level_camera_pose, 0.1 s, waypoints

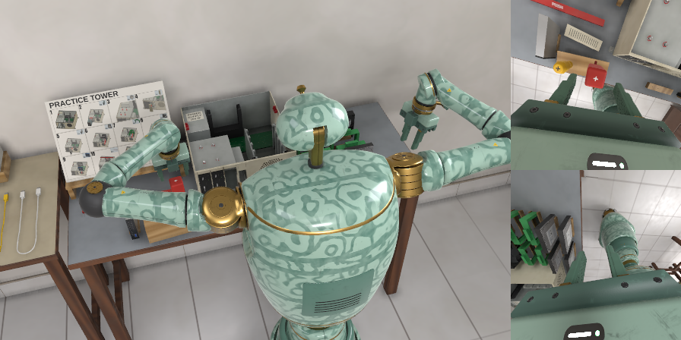R 421 1157 1263, -18 98 -10, 52 1 -86, 38. L -328 1196 1200, -6 98 20, 95 0 30, 68. Base. Camera 2238, -4 70 71, 100 6 0
R605789566482598490552501414038 L418799550494598520595500530068 B500500500

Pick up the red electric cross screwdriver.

L418799550494598519595500530068 B500500501
